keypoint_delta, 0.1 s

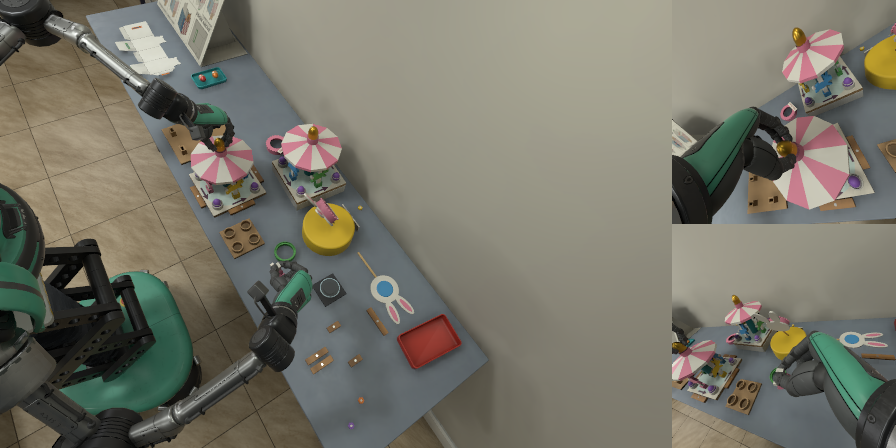R -28 762 318, -44 60 66, 84 1 55, 0, tips 15 39 124, 16 55 125, 6 45 62, -10 42 56, -22 42 51. L -209 761 655, -1 100 1, -72 0 -70, 18, tips 17 -31 124, 24 -63 125, 6 -65 125, -10 -40 62, -21 -40 56. Base. Camera 950, 11 86 49, 99 -13 0

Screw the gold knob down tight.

R500500500t501512496i502490496r500500500l500500500 L500500502505500519494501480t499480493i498509497m500510497r500500497l500500498 B500500500
